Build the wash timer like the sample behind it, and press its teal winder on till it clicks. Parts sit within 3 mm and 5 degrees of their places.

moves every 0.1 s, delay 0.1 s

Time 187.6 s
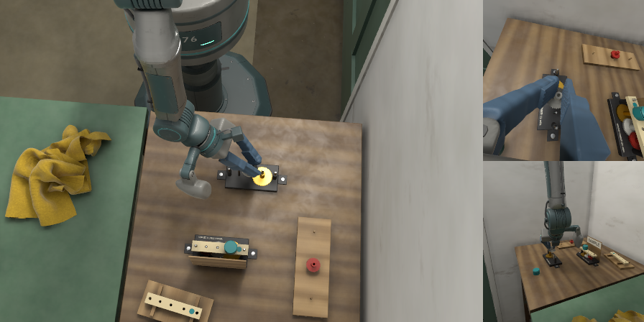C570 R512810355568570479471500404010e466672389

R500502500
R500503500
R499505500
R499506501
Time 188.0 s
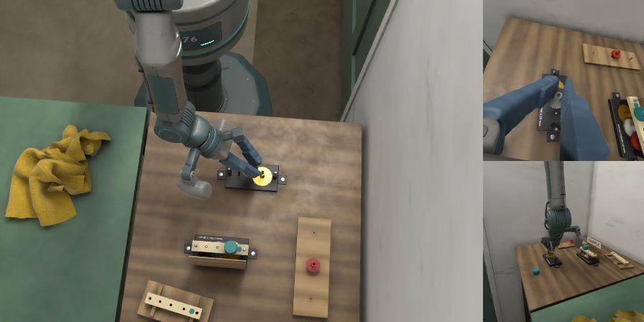C570 R512811355568570479471500404010e467673389

R499506501
R499505501
R499506501
R499506501
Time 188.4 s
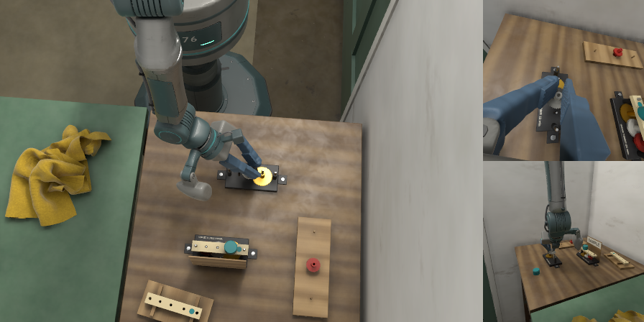C570 R512813355568570479471499404010e467675388

R499506501
R499506501
R499506501
R499506501
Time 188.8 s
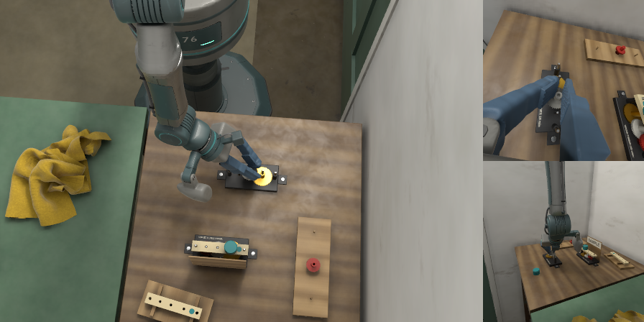C570 R512816355569570479471499404010e466677386

R499506501
R499506501
R500506501
R500506501
